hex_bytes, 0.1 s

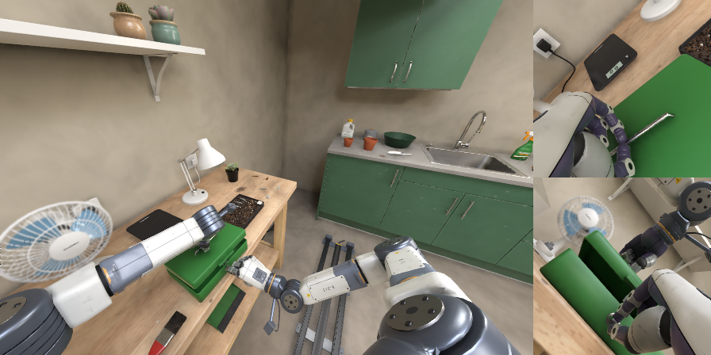R -121 601 380, -73 48 50, -53 -85 3, 0, tips 17 37 125, 18 53 126, 6 45 62, -10 43 56, -22 42 51. L -235 538 423, 0 100 0, 83 0 -56, 0, tips 18 -36 107, 20 -51 108, 7 -45 63, -10 -43 56, -22 -42 51. Base. Camera 635, 0 50 86, 100 0 0

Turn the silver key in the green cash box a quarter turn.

800800800800800800FFF8008008007FE80B80D8008008008008008008008008007FE80A813800800800FFF800800800800800800800800800800800800800800800800800800
